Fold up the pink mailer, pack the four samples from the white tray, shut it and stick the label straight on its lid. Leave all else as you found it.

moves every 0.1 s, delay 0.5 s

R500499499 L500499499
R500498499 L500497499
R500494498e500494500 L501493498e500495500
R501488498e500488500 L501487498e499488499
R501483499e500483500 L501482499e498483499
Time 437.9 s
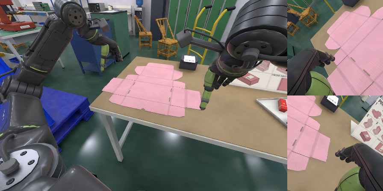C540 R552554321501600500549500587096t515488623i521606624m504606625r487607622l472604602e604519259 L466554373500600500452500413096t515512623i521394624m504394625r487393622l472396602e405554321 E530541

R500479499e499481501 L500479499e500481500
R500474499e498478500 L500474499e502479502
R500475498e499479500 L500475499e502480502
R501478498e500480500 L501477498e500480500
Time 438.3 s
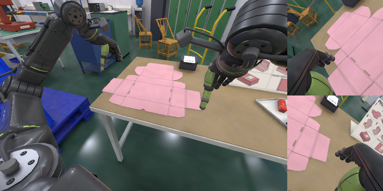C540 R552554320501600500549500587096t515488623i521606624m504606625r487607622l472604602e604519259 L466554373500600500452500413096t515512623i521394624m504394625r487393622l472396602e405554321 E530541

R501480499e500480501 L501479498e499480499
R501478499e499479501 L500478498e500480500
R500478498e499479501 L500479499e499480499
R500479498e499479500 L500479499e499479499
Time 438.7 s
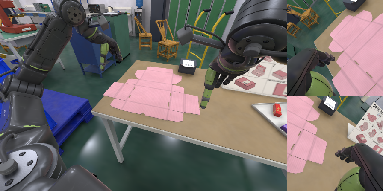C540 R552553321501600500549500587096t515488623i521606624m504606625r487607622l472604602e604519259 L466552373500600500452500413096t515512623i521394624m504394625r487393622l472396602e406555322 E530541

R500480499e499480500 L500479498e499480499
R501480499e500481501 L500480498e499482500
R500478498e500480501 L501478498e500480500
R500477498e499479501 L501477499e500478500
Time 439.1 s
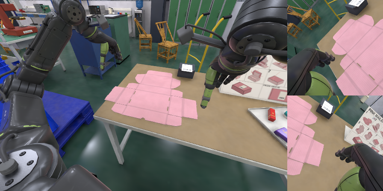C540 R552553320501600500549500587096t515488623i521606624m504606625r487607622l472604602e604519259 L466552373500600500452500413096t515512623i521394624m504394625r487393622l472396602e406555322 E530541

R500478498e499479500 L501477499e500479500
R501481499e500481500 L500480498e499481499
R501481499e500481501 L500481498e499482499
R500479498e500480501 L500478498e500480500
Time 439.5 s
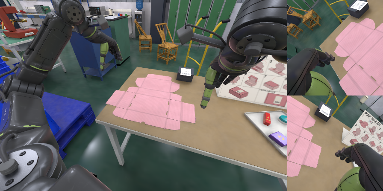C540 R552553320501600500549500587096t515488623i521606624m504606625r487607622l472604602e604519259 L466553373500600500452500413096t515512623i521394624m504394625r487393622l472396602e406555322 E530541

R500478498e499479501 L501477499e500479500
R501478498e499479501 L501478499e500479500
R501480498e500480501 L501480498e498480499
R500483498e500481501 L500483498e496480497
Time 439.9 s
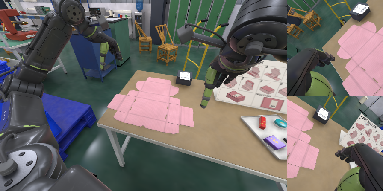C540 R552553320501600500549500587096t515488623i521606624m504606625r487607622l472604602e604519259 L466552373500600499452500413096t515512623i521394624m504394625r487393622l472396602e406554322 E530541

R500489499e500486501 L500488498e496485497
R500494499e500494501 L500493498e498493499
hold
hold
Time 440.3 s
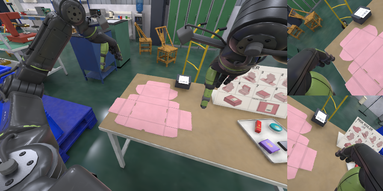C540 R552553320501600500549500587096t515488623i521606624m504606625r487607622l472604602e604519259 L466553373500600500452500413096t515512623i521394624m504394625r487393622l472396602e406555322 E530541

hold
hold
hold
B499504503
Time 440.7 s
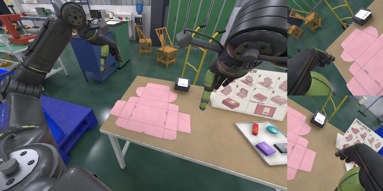C540 R552555320501600500549500587096t515488623i521606624m504606625r487607622l472604602e604519259 L466554373500600500452500413096t515512623i521394624m504394625r487393622l472396602e404554321 E530541

B497514511
B495527521
B493537530
B491545535
B490548538
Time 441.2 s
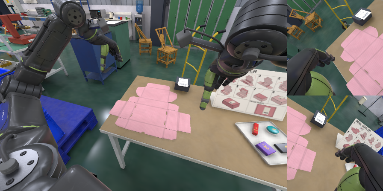C540 R552554320501600500549500587096t515488623i521606624m504606625r487607622l472604602e604519259 L466554373500600500452500413096t515512623i521394624m504394625r487393622l472396602e405554321 E530541

B490548538
B491543535
B493536529
B495525520
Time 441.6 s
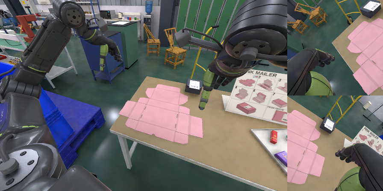C540 R551554320501600500549500587096t515488623i521606624m504606625r487607622l472604602e603518259 L465554373500600500452500412096t515512623i521394624m504394625r487393622l472396602e403554320 E530541

B498513510
hold
hold
hold
